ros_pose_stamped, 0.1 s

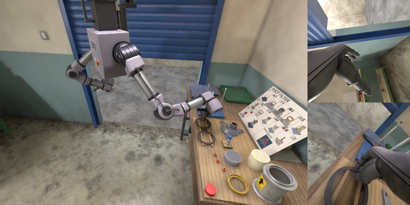R 494 -435 882, 4 4 -100, 63 78 6, 13, tips 15 33 125, 22 62 125, 5 60 126, -11 40 66, -27 38 60. L -87 463 889, -83 26 -49, -21 -96 -16, 96, tips 15 12 123, 26 -105 124, 5 -106 125, -16 -106 122, -40 -102 103. Base. Camera -248 -934 1543, 45 71 -54, 85 -52 1
right_pose: {position: {x: 0.4942, y: -0.4349, z: 0.8820}, orientation: {x: 0.334, y: 0.942, z: 0.027, w: 0.010}}
right_gripper: {position: 0.0128}
right_thumb: {thumb_x: 0.0152, thumb_y: 0.0332, thumb_z: 0.1246}
right_index: {index_x: 0.0218, index_y: 0.0624, index_z: 0.1255}
right_middle: {middle_x: 0.0050, middle_y: 0.0597, middle_z: 0.1257}
right_ring: {ring_x: -0.0113, ring_y: 0.0401, ring_z: 0.0660}
right_little: {little_x: -0.0271, little_y: 0.0380, little_z: 0.0599}
left_pose: {position: {x: -0.0870, y: 0.4634, z: 0.8893}, orientation: {x: -0.861, y: 0.052, z: 0.490, w: 0.122}}
left_gripper: {position: 0.0960}
left_thumb: {thumb_x: 0.0151, thumb_y: 0.0120, thumb_z: 0.1231}
left_index: {index_x: 0.0259, index_y: -0.1054, index_z: 0.1244}
left_middle: {middle_x: 0.0050, middle_y: -0.1062, middle_z: 0.1253}
left_ring: {ring_x: -0.0161, ring_y: -0.1064, ring_z: 0.1217}
left_little: {little_x: -0.0397, little_y: -0.1020, little_z: 0.1032}
base: {forward: 0.0000, left: 0.0000, turn_left: 0.000}

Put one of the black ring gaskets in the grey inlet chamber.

right_gripper: {position: 0.0000}
right_thumb: {thumb_x: 0.0152, thumb_y: 0.0383, thumb_z: 0.1246}
right_index: {index_x: 0.0208, index_y: 0.0568, index_z: 0.1256}
right_middle: {middle_x: 0.0050, middle_y: 0.0536, middle_z: 0.1258}
right_ring: {ring_x: -0.0113, ring_y: 0.0401, ring_z: 0.0662}
right_little: {little_x: -0.0271, little_y: 0.0380, little_z: 0.0600}
left_thumb: {thumb_x: 0.0150, thumb_y: 0.0119, thumb_z: 0.1231}
base: {forward: 0.0001, left: -0.0001, turn_left: 0.000}
